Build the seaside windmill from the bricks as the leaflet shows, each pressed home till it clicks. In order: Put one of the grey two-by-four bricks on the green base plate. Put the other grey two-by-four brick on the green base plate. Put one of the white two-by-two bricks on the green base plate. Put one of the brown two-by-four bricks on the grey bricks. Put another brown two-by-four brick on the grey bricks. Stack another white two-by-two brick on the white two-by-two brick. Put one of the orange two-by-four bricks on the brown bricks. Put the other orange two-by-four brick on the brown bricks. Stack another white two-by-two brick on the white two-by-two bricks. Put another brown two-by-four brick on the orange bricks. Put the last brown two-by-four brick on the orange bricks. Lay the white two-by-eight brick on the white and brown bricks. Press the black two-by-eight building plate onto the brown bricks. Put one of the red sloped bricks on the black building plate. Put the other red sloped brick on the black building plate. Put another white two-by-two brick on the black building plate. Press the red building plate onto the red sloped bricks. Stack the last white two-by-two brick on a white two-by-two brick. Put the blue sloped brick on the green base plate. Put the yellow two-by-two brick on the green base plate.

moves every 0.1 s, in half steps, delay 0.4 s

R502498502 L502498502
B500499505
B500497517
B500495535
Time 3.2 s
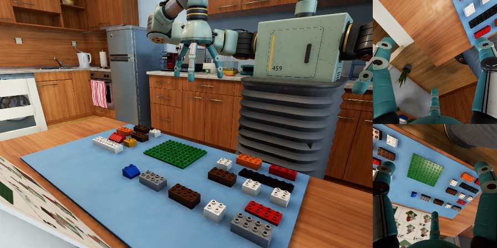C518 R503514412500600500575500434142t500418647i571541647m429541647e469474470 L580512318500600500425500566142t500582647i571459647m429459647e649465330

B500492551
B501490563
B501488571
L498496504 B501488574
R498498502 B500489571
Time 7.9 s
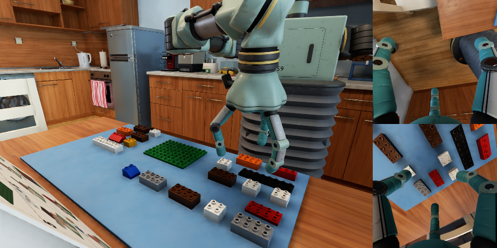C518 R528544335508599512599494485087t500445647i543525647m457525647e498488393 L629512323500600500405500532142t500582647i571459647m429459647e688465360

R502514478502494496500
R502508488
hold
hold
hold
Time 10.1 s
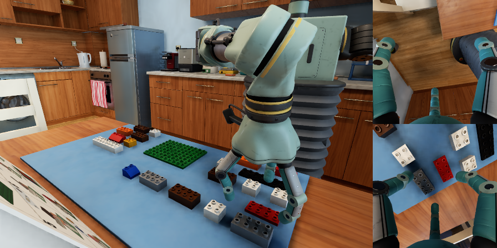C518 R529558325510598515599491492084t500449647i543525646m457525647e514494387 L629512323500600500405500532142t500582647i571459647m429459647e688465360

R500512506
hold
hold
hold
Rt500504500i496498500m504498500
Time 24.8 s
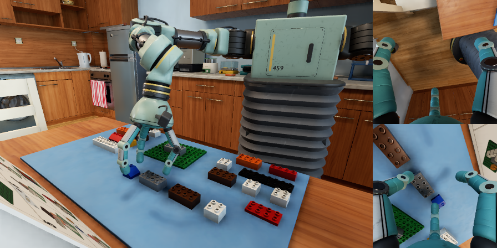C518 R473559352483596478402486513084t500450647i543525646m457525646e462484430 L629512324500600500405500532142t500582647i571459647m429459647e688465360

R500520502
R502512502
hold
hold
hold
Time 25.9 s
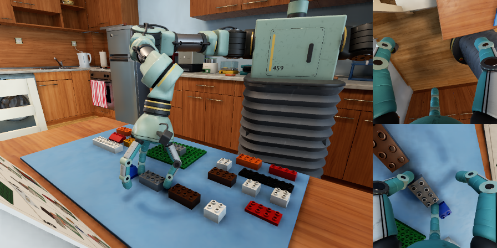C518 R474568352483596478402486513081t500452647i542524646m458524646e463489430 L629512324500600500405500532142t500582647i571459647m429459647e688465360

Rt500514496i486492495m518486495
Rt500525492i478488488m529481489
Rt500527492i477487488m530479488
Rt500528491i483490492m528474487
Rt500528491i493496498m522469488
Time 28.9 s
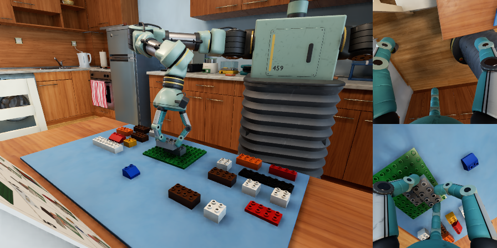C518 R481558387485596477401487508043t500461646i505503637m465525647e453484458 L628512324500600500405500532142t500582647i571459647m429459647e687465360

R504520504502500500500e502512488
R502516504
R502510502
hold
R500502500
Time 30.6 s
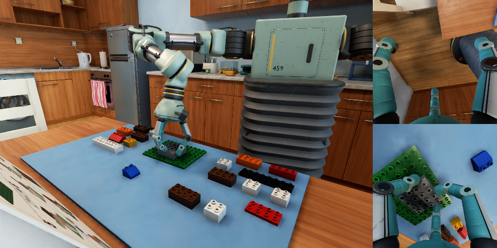C518 R481566387485597481401487510043t500462646i505503637m465525647e453486455 L629512324500600500405500532142t500582647i571459647m429459647e687465360

R500530502m533476486
hold
hold
hold
R496520504
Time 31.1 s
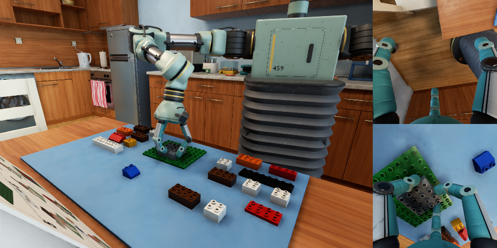C518 R481567387485597482401487510042t500463645i505503637m465527646e454487454 L629512324500600500405500532142t500582647i571459647m429459647e687465360

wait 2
R496506504
R496496504t500516496m525479492
R496494504t500505499m508492499
Rt500499500i500500499m499500500
Rt500498499i501501499m496499500
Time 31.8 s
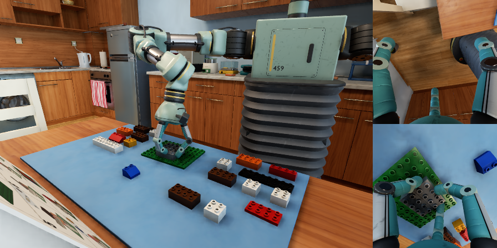C518 R482568387486597481401487511041t500467644i506504637m469532645e454487454 L629512324500600500405500532142t500582647i571459647m429459647e687465360

Rt500497500i502502500m496500500
Rt500496500i504503501m496500500
Rt500486501i523513507m486500500
Rt500486502i530517509m484498501
Rt500491502i529516508m488496501
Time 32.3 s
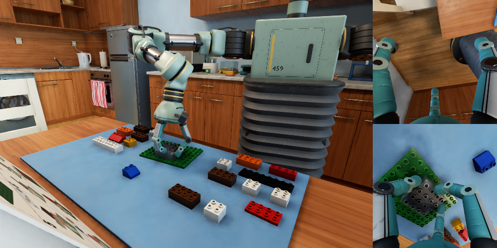C518 R481567387486597481401487510046t500464644i507504637m467535645e453487455 L628512324500600500405500532142t500582647i571459647m429459647e687465360

Rt500497501i519511504m495496501
Ri510505501m500494500
Rt500498500i505503500m503495500
Rm504495500
Ri502501500
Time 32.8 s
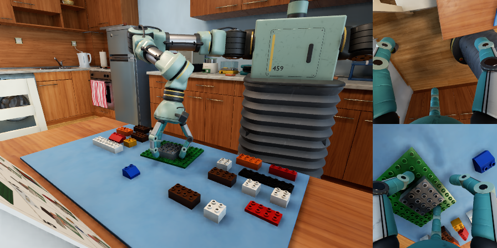C518 R481567387485597481401487510084t500451646i538522646m453531647e453487454 L628512324500600500405500532142t500582647i571459647m429459647e687465360

hold
hold
hold
R500476500m502498500
R500456504500498500500
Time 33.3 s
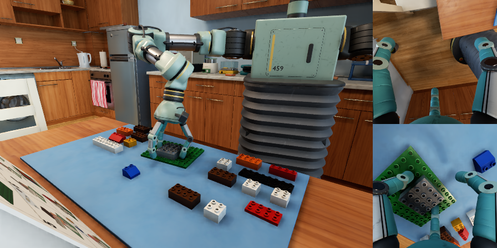C518 R481567388485597481401487510085t500449646i543525647m456526647e453487455 L629512324500600500405500532142t500582647i571459647m429459647e687465360

R496442516504486500500m501499500
R492446534508472500500t500504500i496498500m503498500
R483460556512462502500t500512500i490494500m510494500
R477476576514458500500t500512500i490494500m510494500
R473490590514458500500t500512500i490494500m510494500
R473498594514456500500t500502500i498499500m502499500
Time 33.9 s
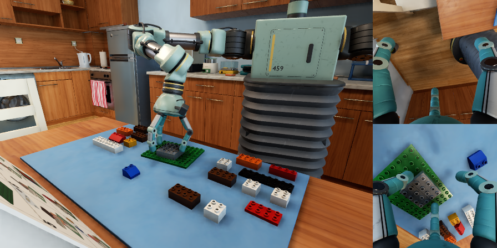C518 R481561389486597482401487506084t500449646i543525647m457525647e453484456 L628512324500600500405500532142t500582647i571459647m429459647e687465360

R473502596512456500500t500509498i489494497m511494497
R473504594512456498500t500503500i497498500m503498500
R473504594512456498500t500504500i496498500m504498500
R473504594512456498500t500504499i495497499m505497499
R473504594512456498500t500515495i482490493m518490493
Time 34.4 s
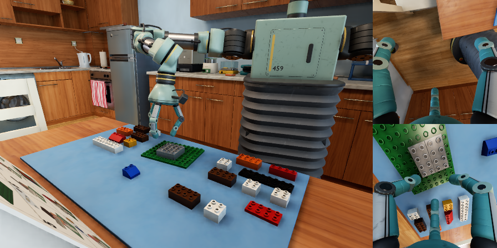C518 R475558407491599488405487472057t500463646i532518646m468518646e452484476 L628512324500600500405500532142t500582647i571459647m429459647e687465360

R475504592512456496500t500502499i497498499m503498499
R477504582512454496500t500507498i491495497m509495497
R479504572510454496500t500492503i510505504m490506504e523530562
R483502558510454496500
R488502544508458494500m491505503
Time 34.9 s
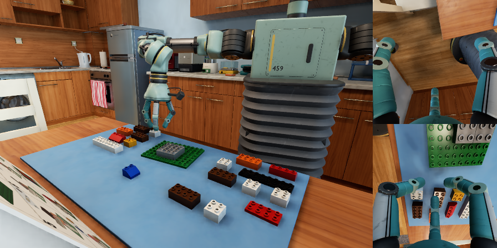C518 R469559426495600494418493443027t500476643i518510642m483510642e455490498 L628512324500600500405500532142t500582647i571459647m429459647e687465360

R494498526506470496500
R498498514
hold
hold
hold
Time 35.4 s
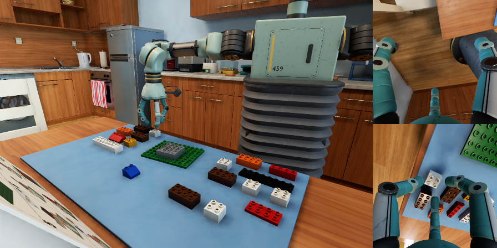C518 R465560438500600499439499420046t500469646i527515646m473515646e459495508 L628512324500600500405500532142t500582647i571459647m429459647e687466360

R502516502
R502534502
R502542502
R502538502
R502528502
R502520502
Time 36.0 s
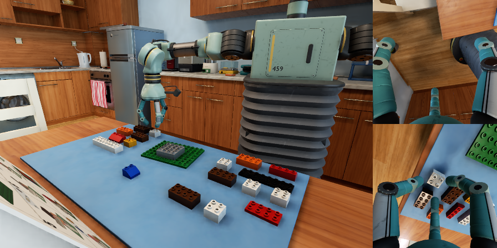C518 R465562438500600500441500419047t500468646i527515646m473516646e458495508 L628512324500600500405500532142t500582647i571459647m429459647e687466360

R502510502
R502504502
hold
hold
hold
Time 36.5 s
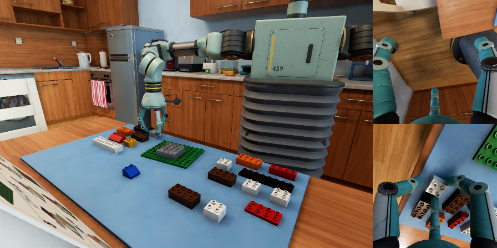C518 R465569439500600500441500419047t500468646i527515646m473516646e458495507 L628512324500600500405500532142t500582647i571459647m429459647e687466360

Rt500503500i497499500m503498500
Rt500511500i490495500m510494500
hold
Rt500511500i490494500m510494500
Rt500500499i497498498m503499498
Rt500506496i486493492m514493492
Rt500516490i474487483m526487483
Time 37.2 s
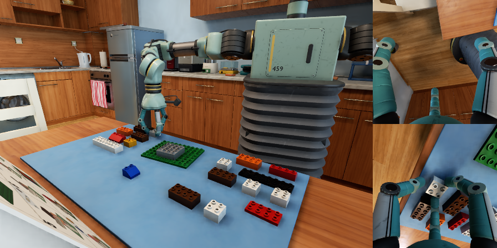C518 R465569438500600500441500419034t500477646i522512647m478512647e458495507 L628512324500600500405500532142t500582647i571459647m429459647e687466360

Rt500521488i469485479m531484479
Ri470486481m530486481
hold
hold
R502486500
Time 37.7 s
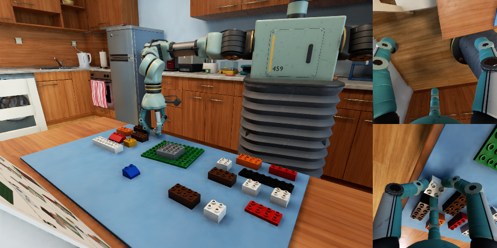C518 R465569438500600500441500419028t500480644i521510645m479509645e458495507 L628512324500600500405500532142t500582647i571459647m429459647e687466360

R502476500t500518491
R502462500
R506458498
R520462480500496502500
R540472458498492502500
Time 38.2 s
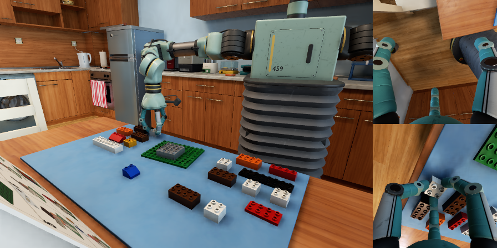C518 R465569438500600500441500419027t500481644i520510645m479509645e458495507 L628512324500600500405500532142t500582647i571459647m429459647e687466360

R561486435498490502500
R573496421498490502500
R581502415498490502500
R581504415496490502500
R577504421496490500500
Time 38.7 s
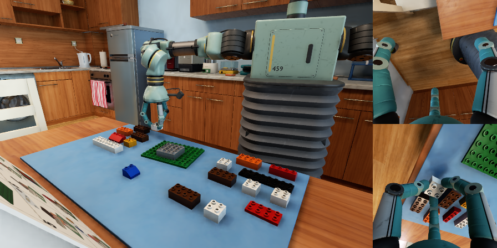C518 R470562433499600499444499417027t500481644i520510645m479509645e456492501 L628511324500600500405500532142t500582647i571459647m429459647e687466360

R571504429496490500500
R559502441496490500500i470487481m531487481
R544502454496490502500
R526500472
hold
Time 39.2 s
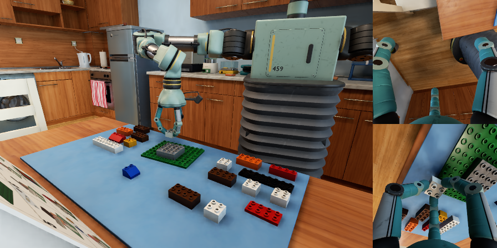C518 R486563416498600498450497414027t500481644i520510645m479509645e451486475 L628512324500600500405500532142t500582647i571459647m429459647e687466360

hold
hold
R500506500500498498500
R500514498
R500518498502498500500
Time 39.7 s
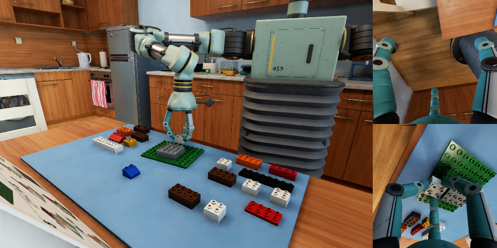C518 R492563409497600496454495412027t500481644i520510645m479510645e452485465 L628512324500600500405500532142t500582647i571459647m429459647e687466360

R500514500
R500508500
R500504502500500500500
R500502502
hold
R500500502
